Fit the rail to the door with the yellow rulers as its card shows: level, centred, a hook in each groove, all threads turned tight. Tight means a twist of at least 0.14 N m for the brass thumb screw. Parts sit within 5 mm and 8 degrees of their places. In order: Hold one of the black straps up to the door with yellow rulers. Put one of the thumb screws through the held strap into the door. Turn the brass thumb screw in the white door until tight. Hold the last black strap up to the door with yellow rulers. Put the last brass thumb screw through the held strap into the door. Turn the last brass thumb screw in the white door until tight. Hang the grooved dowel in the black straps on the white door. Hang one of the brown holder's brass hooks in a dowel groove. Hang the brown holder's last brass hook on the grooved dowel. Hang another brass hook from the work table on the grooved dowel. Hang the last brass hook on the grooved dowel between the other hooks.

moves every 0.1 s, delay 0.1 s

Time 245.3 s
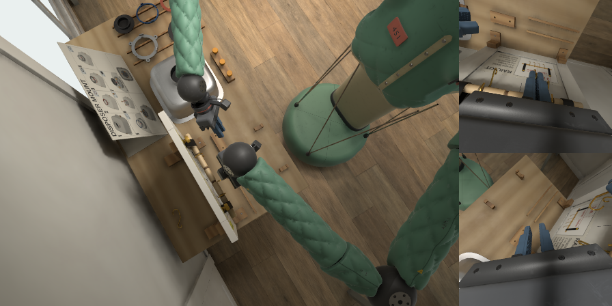C581 R493760304539580454486456411016e476673449 L499745267486599491551500414003e604702192

hold
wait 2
R501499499
hold
R502499499
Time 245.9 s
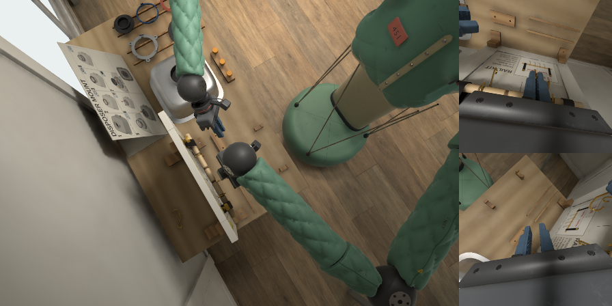C581 R493760304539580454486456411016e476673449 L499745267485599491551500414003e604702192

hold
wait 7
L497491499
L494485498500500501500
L492483497
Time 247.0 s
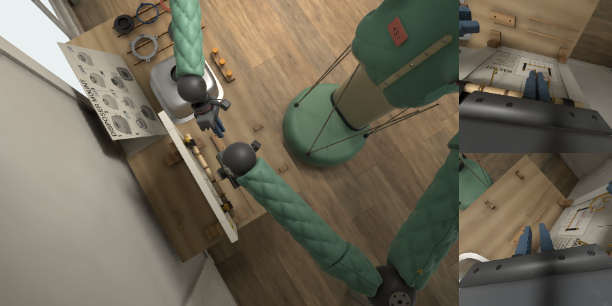C581 R493760304539580454486456411016e476673449 L498744267485599491551500414003e603701192

L493485496
L494486495
L495488495
L496489496
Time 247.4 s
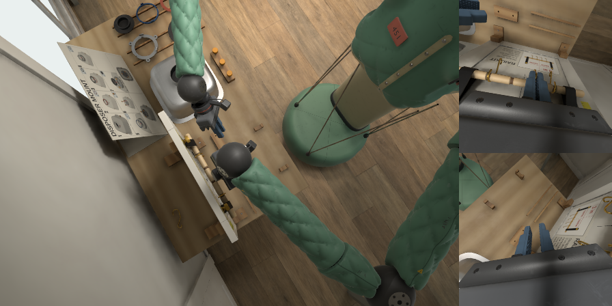C581 R493760304539580454486456411016e476673449 L494738265485598491551500414003e601698193

L497490497
L499491498499500501500
L501492499498500502500
L503493501497500505500
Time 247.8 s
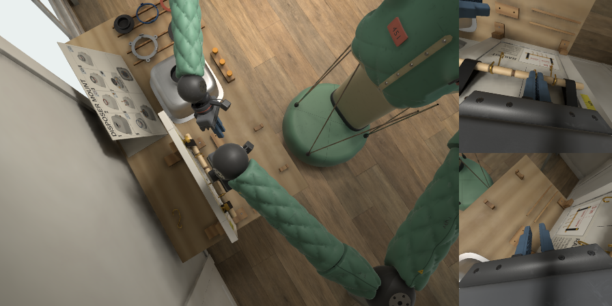C581 R493760304539580454486456411016e476673449 L492734264484598490551500414003e600696193

L505494502495500509500
L508496503493500512500e507500496
L508498504492500513500e507500496
L508501504492500515500e507503497
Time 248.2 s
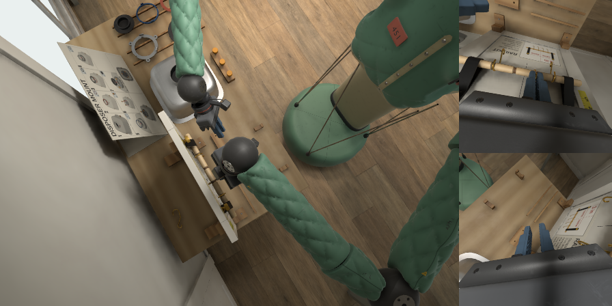C581 R493760304539580454486456411016e476673449 L494733265473595484551500414003e603696191

L507504503491500516500
L506505502490500516500
L505505503490500516500
L505506502490500517500
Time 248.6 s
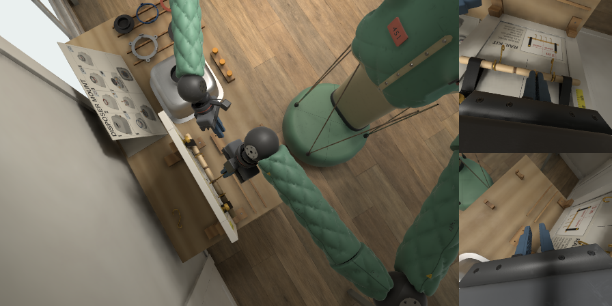C581 R493760304539580454486456412016e476673449 L496735267451582470551499414003e607698189

L504506501491500517500
L504506501491500517500e506512500
L503507501490500516500
L503507501490500517500
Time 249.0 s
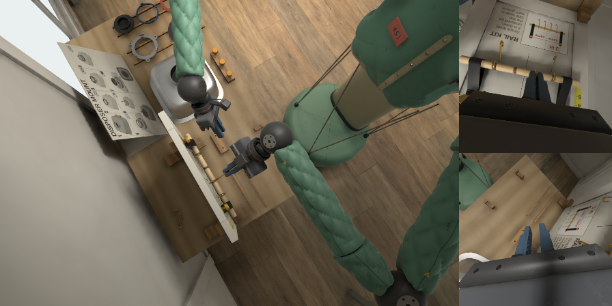C581 R493760304539580454486456411016e476673449 L497737267435566461551500414003e610702189

L502507501490500517500
L502507500490500517500e503516503
L501506500490500517500e501514504
L501506499490500516500e501515504
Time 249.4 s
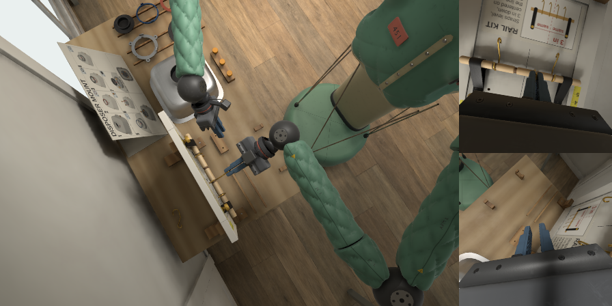C581 R493760304539580454486456411016e476673448 L498741268421539453551500414003e612710190

L501507499490500516500e501516504
L500507498490500517500e500516505
L499506498490500517500e499515506
L499506498490500517500e497514507
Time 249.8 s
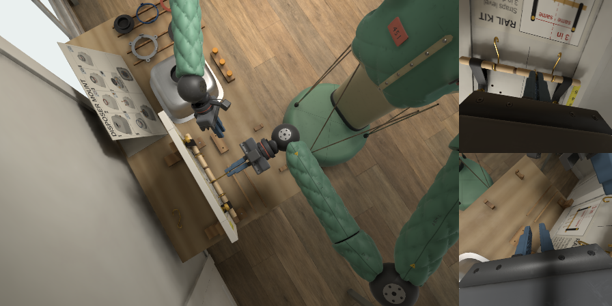C581 R493760304539580454486456411016e476673449 L497745267415512449551500414003e612716192

L498506498490500517500e496513507
L498506499490500517500e494514508
L498505498491500516500e493512509
L497505497491500516500e492511509
